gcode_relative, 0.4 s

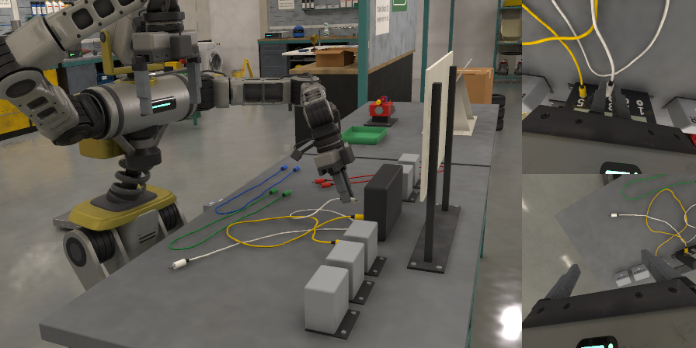R 397 -236 353, 0 0 -100, 0 100 0, 110. L 526 187 68, 34 4 -94, -11 99 0, 12. Base. Camera 1070 -899 491, -57 77 -29, 81 58 -4

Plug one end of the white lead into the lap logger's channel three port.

T2 G91 G1 X8.2 Y3.1 Z-16.6 A-0.1 B0.2 C3.7 S0.3
